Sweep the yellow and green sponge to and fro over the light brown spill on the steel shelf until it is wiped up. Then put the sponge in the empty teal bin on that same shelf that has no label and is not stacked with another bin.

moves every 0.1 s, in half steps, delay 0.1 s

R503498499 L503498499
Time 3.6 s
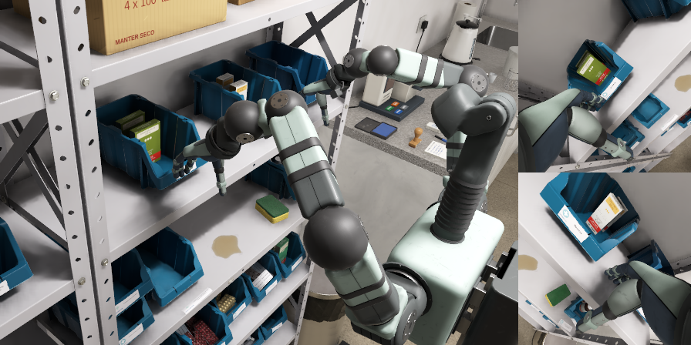C535 R548657550501600500420501560081t513490603i518589604m503590605r489590602e634617530 L487648453500600500580500441081t513510603i518411604m503411605r489410602e541619387

L515500510499500497500
L532502525498500495500
L552504544497502492500
L565506558498502490500
L577508566498504490500
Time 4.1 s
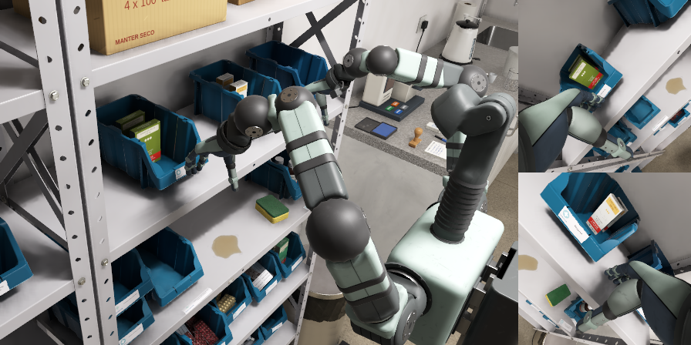C535 R548657550501600500420501560081t513490603i518589604m503590605r489590602e634617529 L496649461506600498580494440081t513510603i518411604m503411605r489410602e543617392

L582512568497504487500
L586518570497504487500
L586522570499502488500
L585526567502502492500
L584532565502504492500
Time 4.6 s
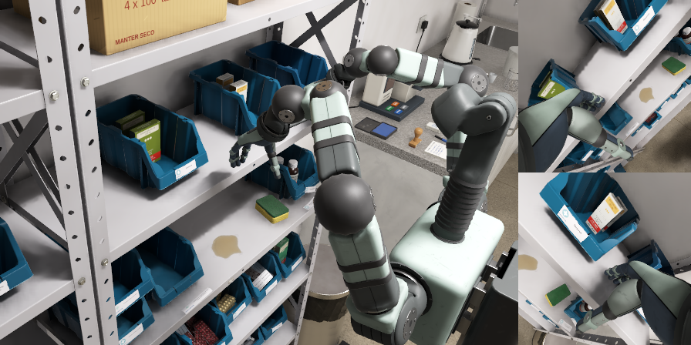C535 R548657550501600500420501560081t513490603i518589604m503590605r489590602e634617529 L518653479515599497577486438081t513510603i518411604m503411605r489410602e545614402

L581542561503504495500e487504538
L576552558505504498500
R501500498 L569562555508504502500
L559574552512504504500
L546584550512504506500
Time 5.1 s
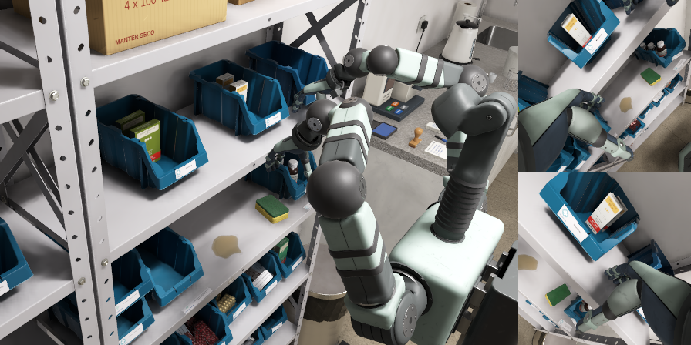C535 R548657550501600500420501560081t513490603i518589604m503590605r489590602e634617530 L537668495516599501575489434081t513510603i518411604m503411605r489410602e542616412

L533590550513506509500
L519590555513506509500
L510588561513506509500
L501584568512506508500e482534580
L498578575511506505500
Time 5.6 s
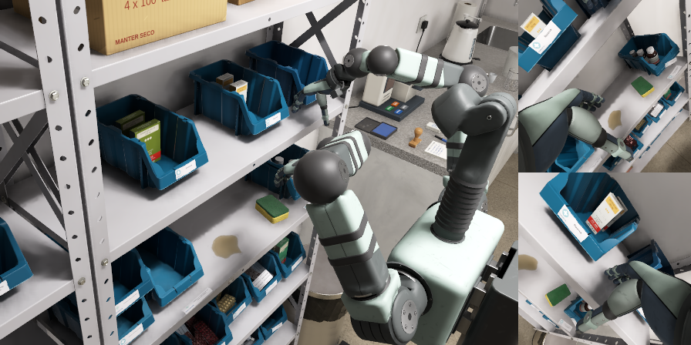C535 R548657550501600500420501560081t513490603i518589604m503590605r489590602e634617530 L541690510509599510572501430081t513510603i518411604m503411605r489410602e539619424

L493572580510506503500
L492568583510506503500
L490566582508506502500
L487566583508506502500
L487566583508506502500
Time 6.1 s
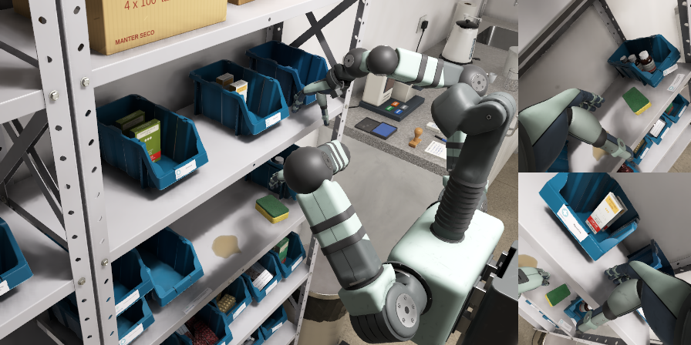C535 R548657550501600500420501560081t513490603i518589604m503590605r489590602e634617529 L539711534507598518567508427081t513510603i518411604m503411605r489410602e536634449

L484566584508506502500
L484562580508506502500
L485560573508506502500
L487554561507506504500
L488548550505506503500
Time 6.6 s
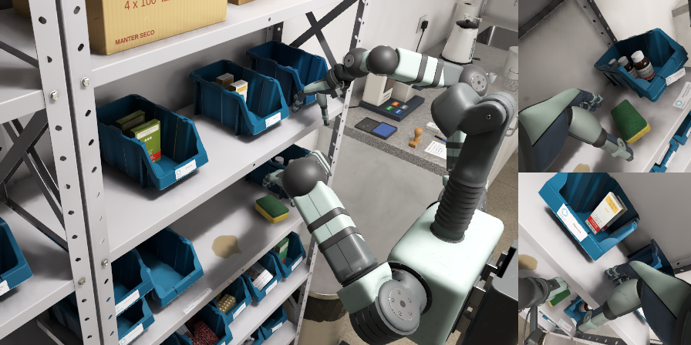C535 R548657550501600500420501560081t513490603i518589604m503590605r489590602e634617529 L535728555506597523563514424081t513510603i518411604m503411605r489410602e539651464

L492538538505504503500
L493530528505502503500
L496518516504502502500
L497508505
hold
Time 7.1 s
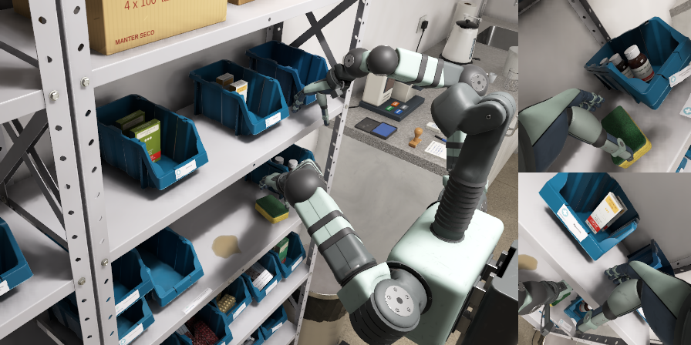C535 R548657550501600500420501560081t513490603i518589604m503590605r489590602e634616529 L534735563506596526561517423081t513510603i518411604m503411605r489410602e541660469

hold
hold
hold
hold
L501496494
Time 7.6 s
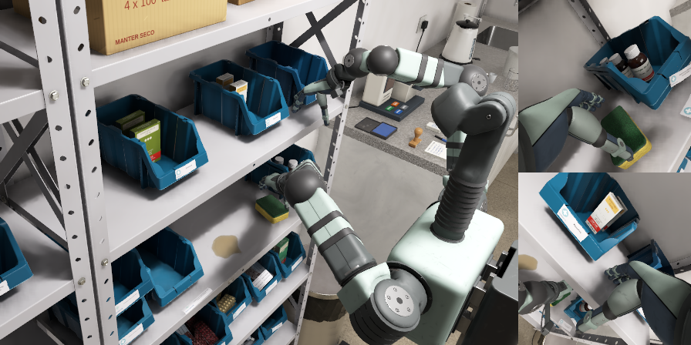C535 R548657550501600500420501560081t513490603i518589604m503590605r489590602e634616529 L534735563506596526561517423081t513510603i518411604m503411605r489410602e541660469

hold
hold
hold
hold
Lt500503499i500496498m500498499
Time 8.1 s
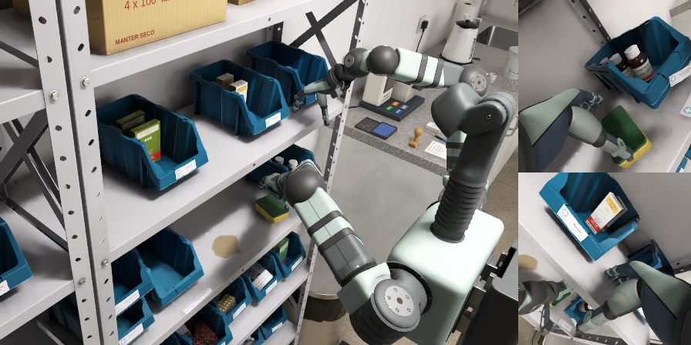C535 R548657550501600500420501560081t513490603i518589604m503590605r489590602e634617529 L534735562506596526561517423081t513510603i518411604m503411605r489410602e540659469

Lt500510495i500489494m500492496r500495498
Lt499516491i500484491m500488493r500490494
Lt499517488i500483489m500482488r500483488
Lt498512490i500486489m500487490r500487490
Lm500491493
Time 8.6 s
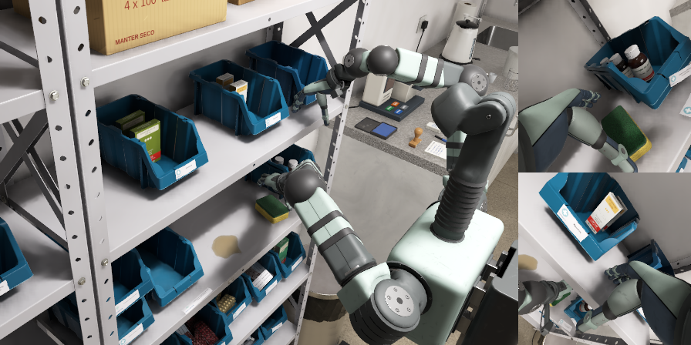C535 R548657550501600500420501560081t513490603i518589604m503590605r489590602e634617529 L534735562506596526561517423081t512529592i518394596m503393594r489395592e540659469

Li500495494r500494495
Lt500501499i500498497m500498498
L499504497499500497500t502499501i500506504m500503502r500502502
L499528502491500491500t502495504i500510507m500507505r500507506e498538513
L496550507485498486500t501492507i500512509m500510508r500511508e499564515
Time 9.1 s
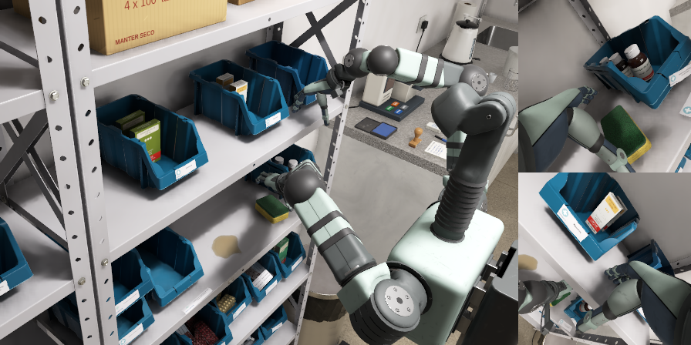C535 R548657550501600500420501560081t513490603i518589604m503590605r489590602e634617529 L533737563508597523561514422081t512530591i518395594m503393593r489393591e540662469

L497552505488498489500t501489508i500511508m500511508r500511508
L497538501494500495500i500511507m500511507r500511507
L500518496t500494504i500511506m500511507r500511506
Lt500495503i500511504m500511504r500512504
Lt500494503i500506502m500511502r500510502
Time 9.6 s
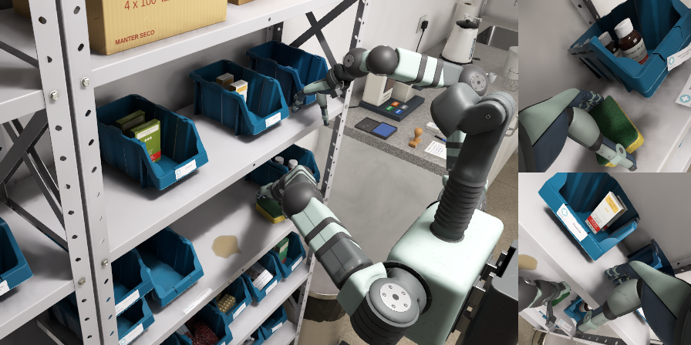C535 R548657550501600500420501560081t513490603i518589604m503590605r489590602e634616529 L533746563513598517562505422081t513518600i518411604m503409605r489410602e541670472

L501498498t500493503i500504501m500505500r500503501
L501498498t500492503i500503500m500504500r500503500
Li500504501
hold
Lt500496502
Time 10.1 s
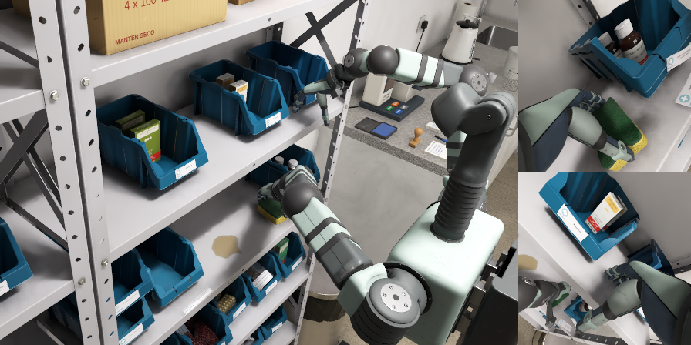C535 R548657550501600500420501560081t513490603i518589604m503590605r489590602e634617529 L533746563513598517562505422081t513512603i518415605m503415605r489416602e541670472

Lt500494502
L496496494t500487503i500505501m500503501r500503500
L486486479500498500500t500471503i500514502m500508501r500506500
L473478464500496500500t501457499i499522501m500513500
L455472443500494500500m500511500
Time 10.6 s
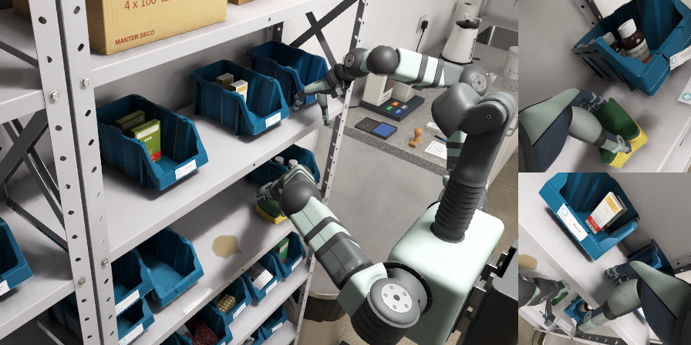C535 R548657550501600500420501560081t513490603i518589604m503590605r489590602e634617529 L531744561513598517563505422066t514499606i518421606m503419606r490418602e539669471

L442472428500492500500t500480498i500510500m500507500r500505500
L432478418502492501500t500483494i500517497m500517499r500507500
L426484416501492498500t499493496i500513497m500514498r500509500
L423492414501492498500t498511500i500501499m500508500r500513500
L423498412500490500500t499518503i501491501m500497501r500507500
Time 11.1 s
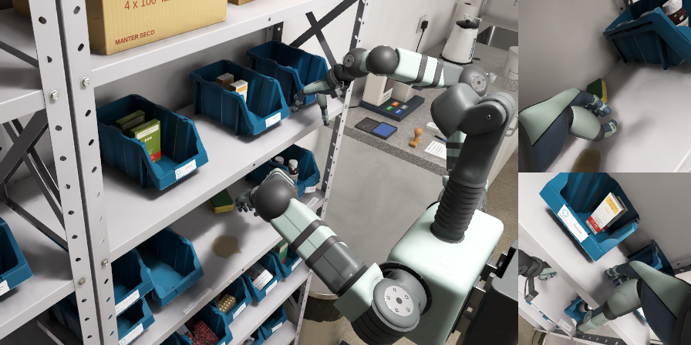C535 R548657550501600500420501560081t513490603i518589604m503590605r489590602e634617529 L512739540512597519569506428019t513472602i517443604m503439604r490430602e522657452

L442502433t499519502i501488501m500492501r500500501
L472502466t500515501i500489500m500490500r500493500
Lt500513500i500489500m500489500r500490500
Lt500512500i500489500m500489500r500489500
L503498499t500511500i500489500m500489500r500489500
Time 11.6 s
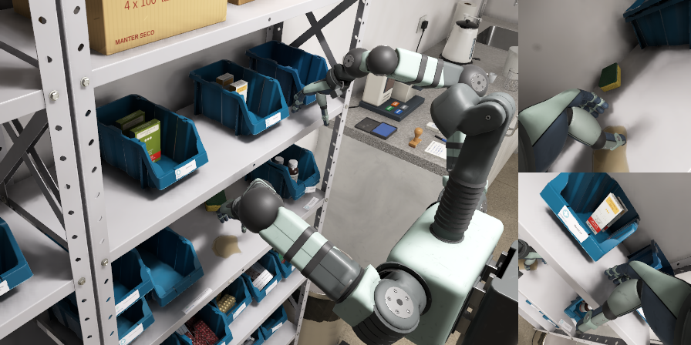C535 R548657550501600500420501560081t513490603i518589604m503590605r489590602e634617529 L504739531511597519571506429060t513497605i518424606m503424606r490424602e517656445

hold
hold
Lt503499500i500496499
Lt522489501i503486495m500491500r500496499
Lt542462493i507472486m500477496r498485496
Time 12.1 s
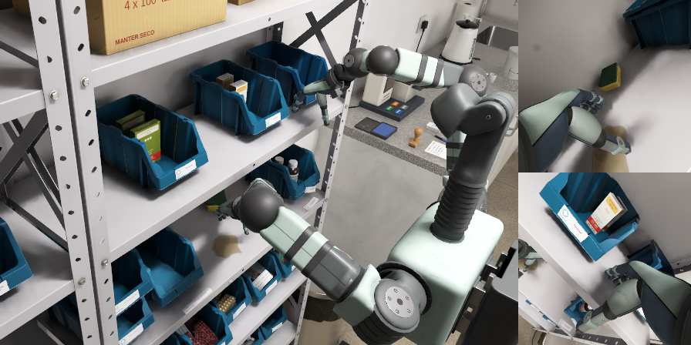C535 R548657550501600500420501560081t513490603i518589604m503590605r489590602e634617529 L504739531511597519571506430075t518502605i518413604m503415606r489416602e517656445

Lt543439477i510466477m501461485r495474490
Lt527438469m501463480r492468482
Lt506457475m501476482r493476482
Lt497478486i502494493m501488488r496485486
Lt497490493r498493492
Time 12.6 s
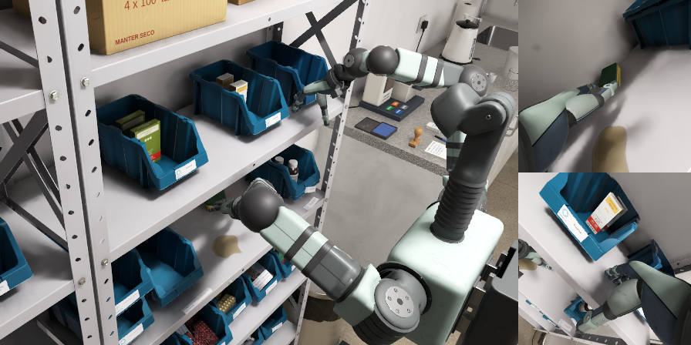C535 R548657550501600500420501560081t513490603i518589604m503590605r489590602e634617529 L504739531511597519571506430044t561432576i528380582m504370585r481379582e517656445

Lt497495497
Lr500499499
L498500508502504501500t498498500i500502503m500503504r501504505
L492500525506508505500i500505506m500506507r501507508
L485500544508512511500i499508508m500509510r501509510
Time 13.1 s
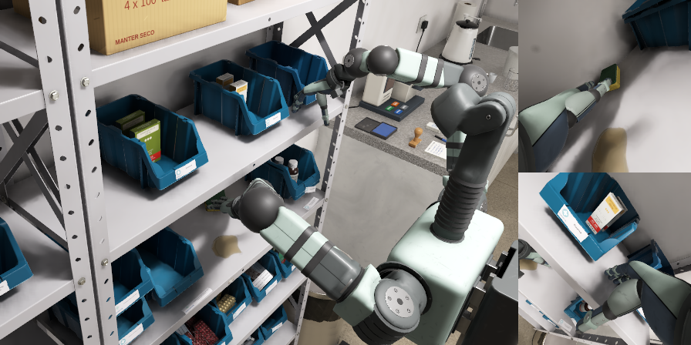C535 R548657550501600500420501560081t513490603i518589604m503590605r489590602e634617529 L504739534511597521569508428039t558427573i529380581m505370585r481379583e518657446

L481498560509516513500i499508508m500509509r501509509
L480500566509520513500i499508507m500509508r501511509
L480500566511520514500i498510508m500511509r502513509
L483498561511518514500i498514509m500515510r502516509
L485500553507514513500i497518509m500519510r501508504
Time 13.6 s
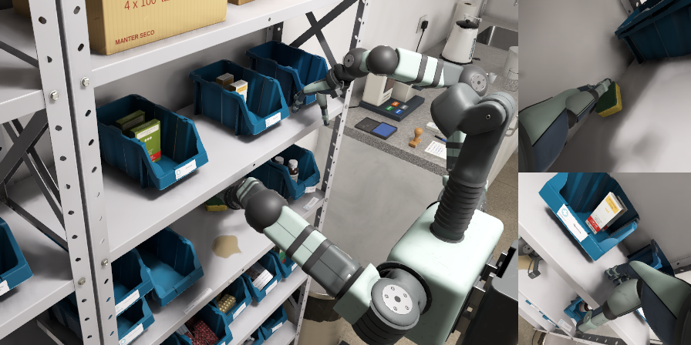C535 R548657550501600500420501560081t513490603i518589604m503590605r489590602e634617529 L498740549503596527556520419026t558426573i527392593m505384598r483395596e521664453

L487500543506512510500i499509504m500508504r501509504
L490498533505510507500i499508503m500508503r501507503
L493498519504506504500i500502501m500501500r500502501
L496498507i499505502m500505502r500504501
L501498498502500501500t499500500i499508503m500508503r501507502
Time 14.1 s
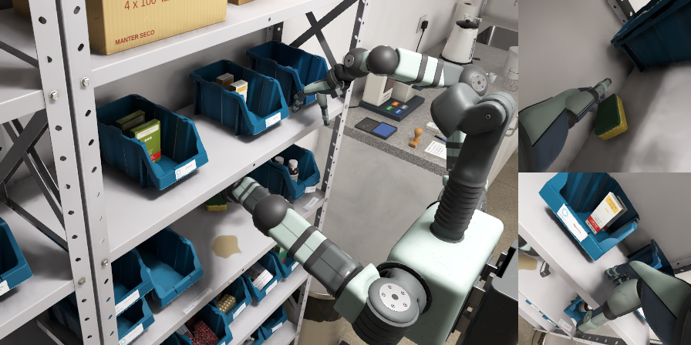C535 R548657550501600500420501560081t513490603i518589604m503590605r489590602e635617529 L495740559499595531547527416010t558426573i525408600m505400606r484406601e525672461

Lt499499500i499507502
Lt500501500i500498499m500500499r500499500
L498504499t501501500m500497499
L496516504
L495526506
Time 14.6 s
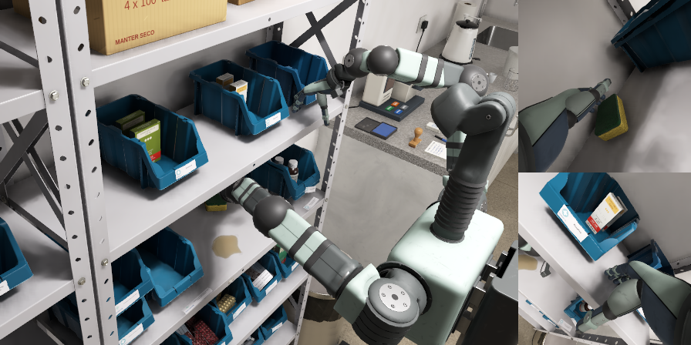C535 R548657550501600500420501560081t513490603i518589604m503590605r489590602e635617529 L495741560499595531547528416009t558427573i524409600m505402607r485408602e526674461

L496528503
L502520496
L505508491
L506500488
L512498481
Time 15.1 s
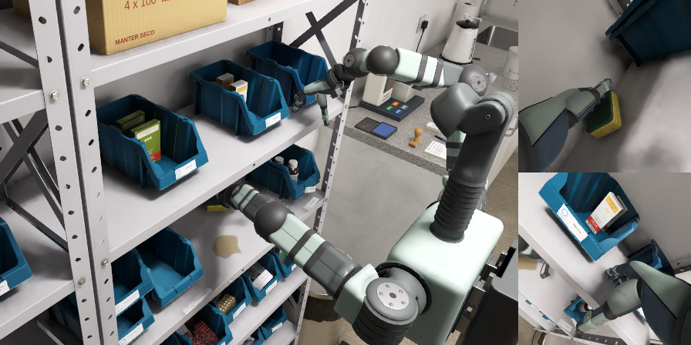C535 R548657550501600500420501560081t513490603i518589604m503590605r489590602e635617529 L495746560499595531547528416009t558427573i524408600m505402607r485408602e526677462

L520498470
L530498455497500501500
L536496447
L538496443495500502500e480462468
L538496443493500501500e483468471
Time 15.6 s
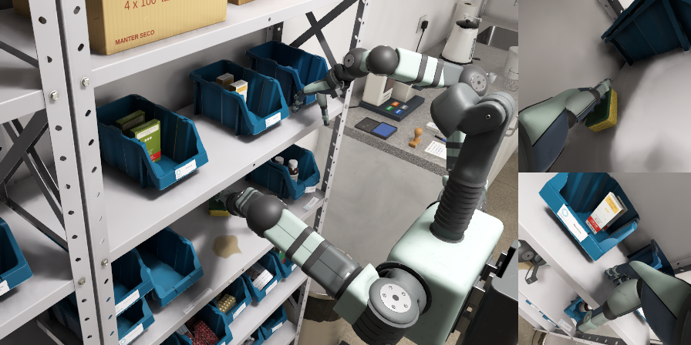C535 R548657550501600500420501560081t513490603i518589604m503590605r489590602e635617529 L502746549498596529547526416009t558427573i524408600m505402607r485408602e521667455

L540496444490500502500
L539494446488498501500
L539494446487498503500
L534494450487498503500
L528496458488498501500
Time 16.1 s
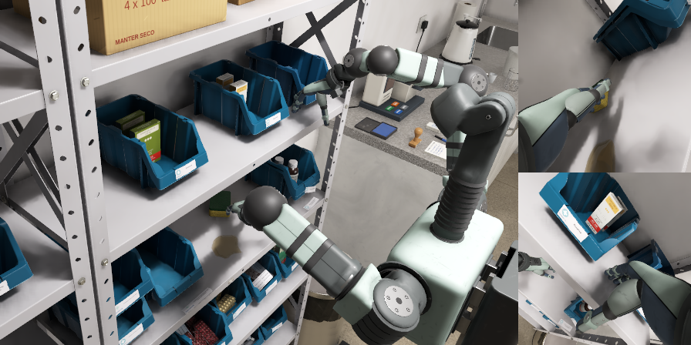C535 R548657550501600500420501560081t513490603i518589604m503590605r489590602e634617529 L512745535496598520547519414009t558427573i524408600m505402607r485408602e520657449

L516488477492502503500
L501472498495508506500
L491464513495514511500
L486466522495520515500
L486474524496522516500
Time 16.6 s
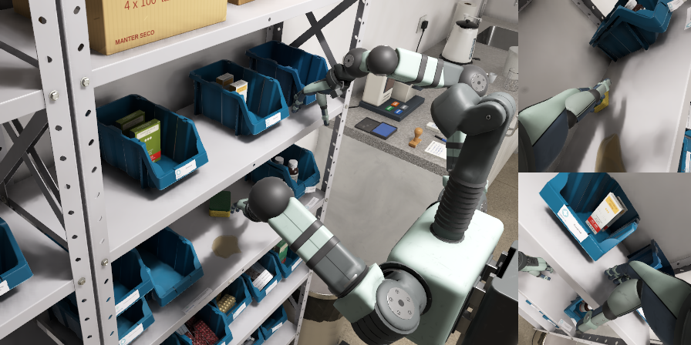C535 R548657550501600500420501560081t513490603i518589604m503590605r489590602e634617529 L512739535490598514538517409009t558427573i524408600m505402607r485408602e523652449

L484480523496522516500
L486488520497518514500
L488492514498516513500
L494496508498510508500
hold
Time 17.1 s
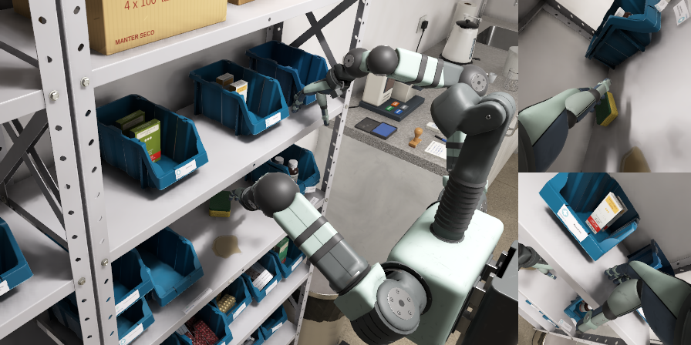C535 R548657550501600500420501560081t513490603i518589604m503590605r489590602e634617529 L508736540481597514521518404009t558427573i524408600m505402607r485408602e525651452

L501498498
hold
hold
L501498498t502502501i500499500
Lt509523512i499494498m500497498r500499499
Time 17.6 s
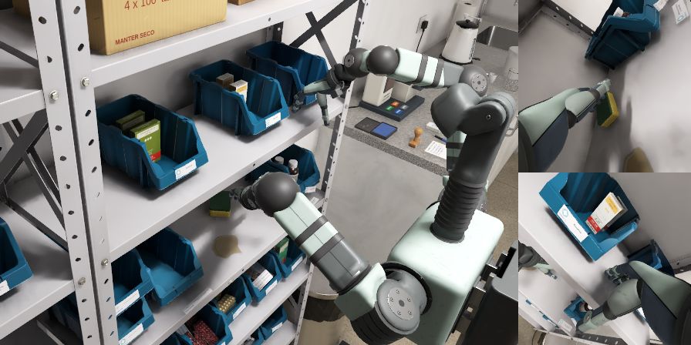C535 R548657550501600500420501560081t513490603i518589604m503590605r489590602e634617529 L508736540481597514521518404010t558427573i524408600m505402607r485408602e525651452

Lt500556525i496488494m499493493r501493496
Lt473582523i494485491m499490489r503487491
Lt450582507i495487492m499490488r504485489
Lt454555493r504491492
Lt473528488m500496494r502492493
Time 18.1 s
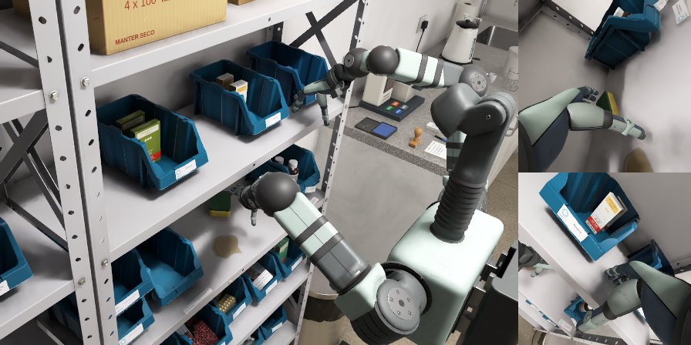C535 R548657550501600500420501560081t513490603i518589604m503590605r489590602e634617529 L508736540481597514521518404081t523521597i518390591m504391594r488393591e525651452

Lt490511492
Lt498504496i500500499
hold
L504502497502502501500t498500499
L509512500504504506500t499500500
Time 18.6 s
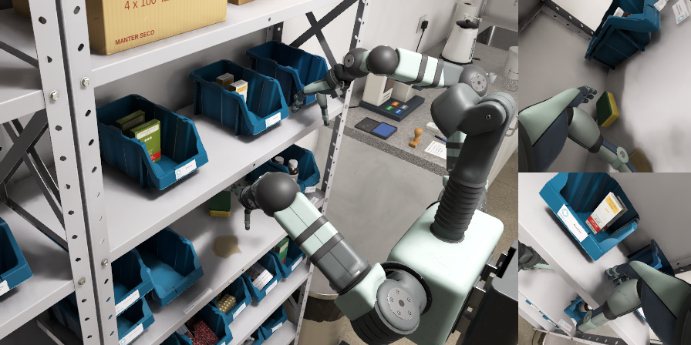C535 R548657550501600500420501560081t513490603i518589604m503590605r489590602e634617529 L508736540481597514521518404081t514531589i518390590m504389591r489389587e525651452

L512526504506504514500
L512534513509506522500
L506532523510510525500
L492522534506514523500
L477506545504514522500
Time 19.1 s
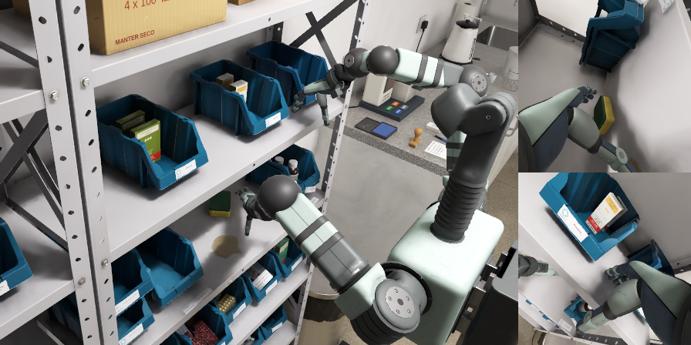C535 R548657550501600500420501560081t513490603i518589604m503590605r489590602e634617529 L509743546465591522509527404081t513531589i518390589m504389591r489389587e527658458

L460490552500514518500
L451478556497516514500
L450470551496514512500
L456472543495512509500
L464474531496508504500
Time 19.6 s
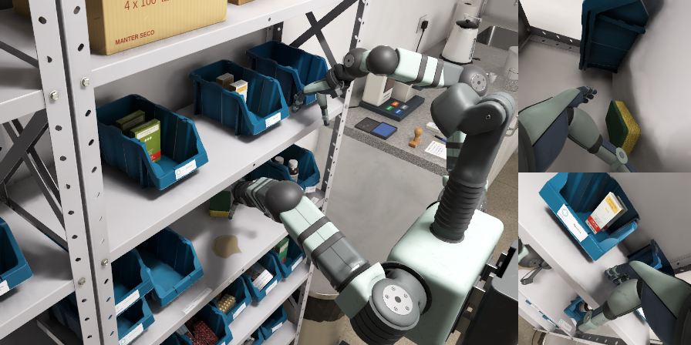C535 R548657550501600500420501560081t513490603i518589604m503590605r489590602e634617529 L498739559457587525495525403081t513531589i518390589m504389591r489389587e530664463

L473478522496506503500
L486486511
L495494502500500500500
hold
hold
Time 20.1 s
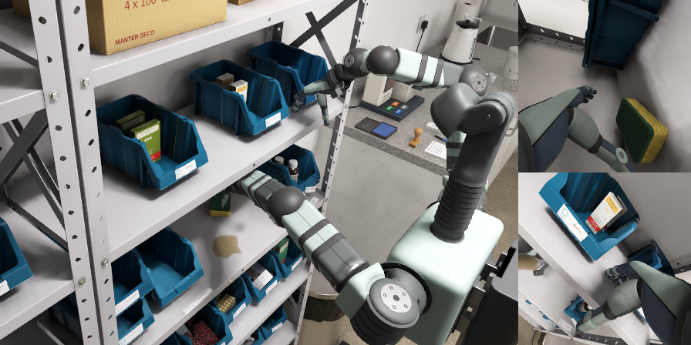C535 R548657550501600500420501560081t513490603i518589604m503590605r489590602e635617529 L493736563457587524491522403081t513531589i518390589m504389591r489389587e533670466

L503498495
hold
L502506496497496496500t500497503i500504503m500504503r500504503
L501524498488488492500t500493506i500507506m500507506r500507506
L504538497484484487500t500490508i500510508m500510508r500510508
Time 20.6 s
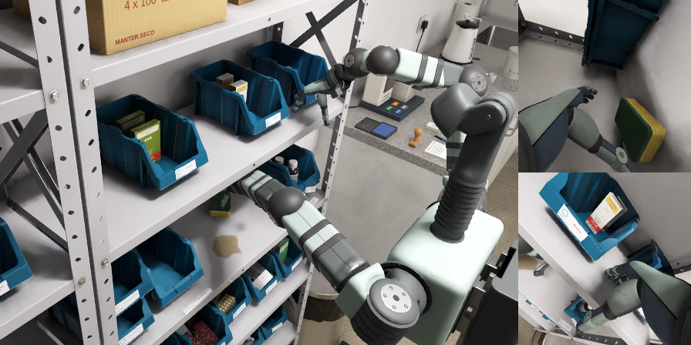C535 R548657550501600500420501560081t513490603i518589604m503590605r489590602e635617529 L493738563458589519495519402081t513528592i518393592m504393594r489392590e534672468

L505544498484484487500t500491507i500511508m500511508r500511508
L504538497488488489500t500493504i500511507m500512507r500511508
L504524496494494495500t500496503i500511507m500512506r500511507
L503510495t500496502i500511506m500512504r500512504
Lt500495503i500512504m500511502r500509502
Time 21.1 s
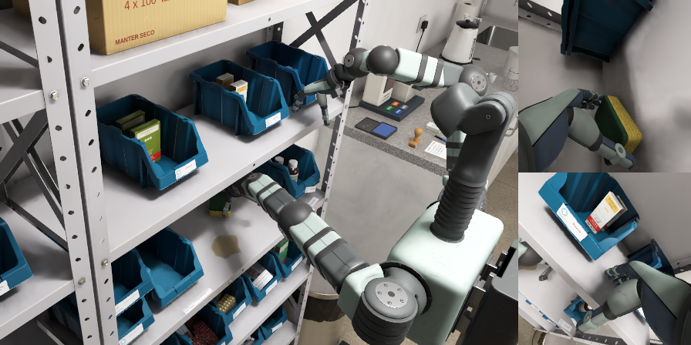C535 R548657550501600500420501560081t513490603i518589604m503590605r489590602e634617529 L493746563464593508505510401081t513518599i518407602m504408604r489407601e540684472

L502498492t500493503i500506502m500504501
Lt500492504i500503501m500504501r500504500
Li500503500m500503500
hold
Lt500494502
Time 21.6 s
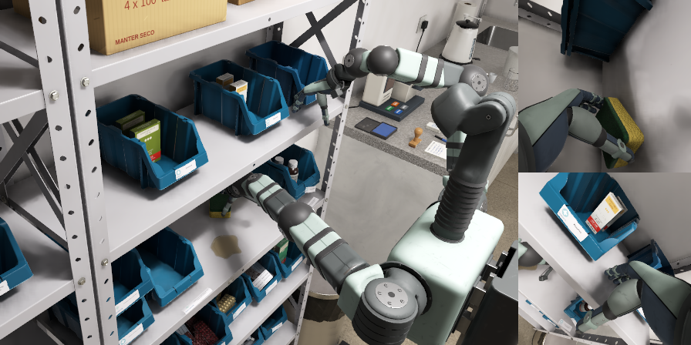C535 R548657550501600500420501560081t513490603i518589604m503590605r489590602e634617529 L493746563464593508505510401081t513512603i518415605m504415605r489416602e540685472

Lm500501500r500501500
Lt500491502i500505501m500502500r500505500
Lt500486504i500508502m500504501
Lt500483503i500510502m500506501r500504500
Lt500485503i500510501m500507500r500504500
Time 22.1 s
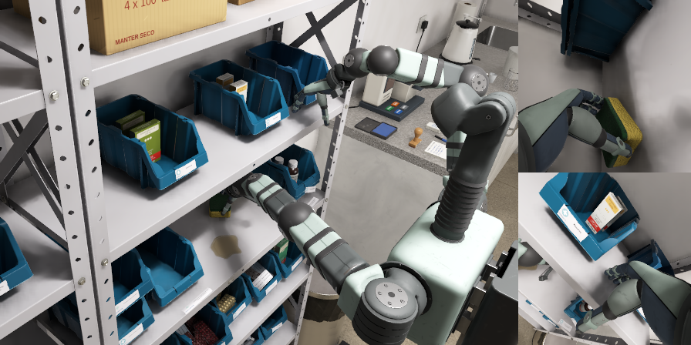C535 R548657550501600500420501560081t513490603i518589604m503590605r489590602e634617529 L493746563464593508505510401076t513505605i518418605m504416605r489421602e540685472

Lm500505500
L503500495t500491501i500506500
Lt500494501i500503500
L505502489500496500500t500498500i500501500m500502500r500501500
L523502469500484500500t501499500
